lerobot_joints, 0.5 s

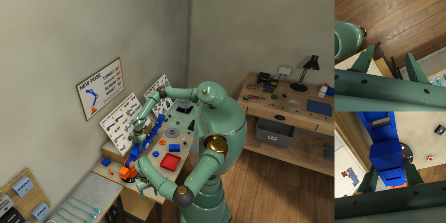R joints 91 24 -108 85 -109 69 -20, 519 -77 168, 10 20 -98, -89 46 0, 49. L joints 95 60 -102 112 122 -117 27, 397 337 231, -12 24 -96, 91 42 -1, 63. Torso joints 408. Base. Camera 285 1020 1354, 1 -79 -62, -100 -1 -1
{"right_j1.pos": 91.1, "right_j2.pos": 23.9, "right_j3.pos": -107.5, "right_j4.pos": 84.6, "right_j5.pos": -109.4, "right_j6.pos": 68.5, "right_j7.pos": -20.4, "right_grip.pos": 45, "left_j1.pos": 94.9, "left_j2.pos": 59.5, "left_j3.pos": -101.7, "left_j4.pos": 112.3, "left_j5.pos": 122.4, "left_j6.pos": -116.5, "left_j7.pos": 26.8, "left_grip.pos": 57, "t1.pos": 408.3, "forward.pos": 0.0, "left.pos": 0.0, "turn_left.pos": 0.0}

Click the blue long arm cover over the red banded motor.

{"right_j1.pos": 90.0, "right_j2.pos": 23.1, "right_j3.pos": -107.9, "right_j4.pos": 82.9, "right_j5.pos": -109.4, "right_j6.pos": 68.2, "right_j7.pos": -20.9, "right_grip.pos": 36, "left_j1.pos": 94.9, "left_j2.pos": 59.4, "left_j3.pos": -101.7, "left_j4.pos": 111.9, "left_j5.pos": 122.4, "left_j6.pos": -116.5, "left_j7.pos": 26.6, "left_grip.pos": 57, "t1.pos": 408.0, "forward.pos": 0.1, "left.pos": 0.1, "turn_left.pos": 0.0}
